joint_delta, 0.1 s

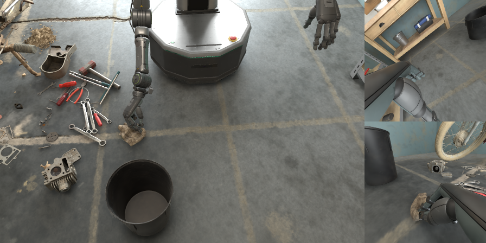R joints -2 6 67 -42 -20 106, 552 -358 23, 53 27 -81, 52 -85 6, 0, tips 20 50 149, 30 62 150, 7 58 149, -12 52 66, -26 50 60. L joints 3 59 143 45 -90 44, 447 408 472, 0 0 -100, -100 0 0, 114, tips 18 13 147, 25 -124 148, 5 -125 149, -15 -125 145, -33 -123 122. Torso joints 257. Camera 1344 -204 1208, -57 5 -82, 8 100 0

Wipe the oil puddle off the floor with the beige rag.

R502499491489506514501t503539479i492476489m499483490r500500500l501500500 L502499500500498500500
